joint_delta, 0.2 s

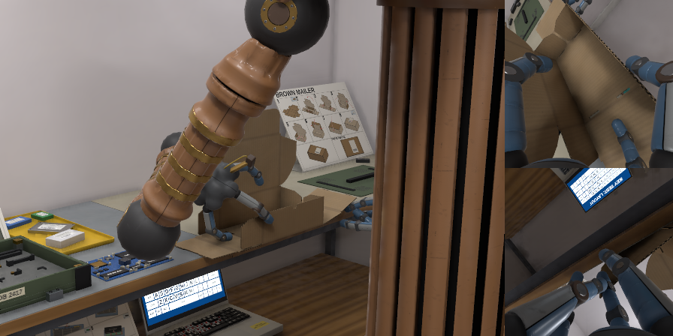R joints 85 -4 -44 88 73 -54 -95, 686 -437 784, 95 22 -24, 19 21 96, 0, tips 0 27 161, 32 5 189, 0 35 190, -32 3 190. L joints 44 32 -76 96 61 -63 47, 684 -61 872, 22 -73 -65, -97 -25 -4, 152, tips 0 87 179, 85 0 179, 0 -85 179, -74 0 178. Torso joints 400. Base. Camera -886 924 1412, 82 -53 -23, -54 -84 1

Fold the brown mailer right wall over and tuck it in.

R489499511561452457546500t500502498i500500500m500496499 L503491498486510509481485t500498500i500500500m500503500r444504485 T499 B500500500
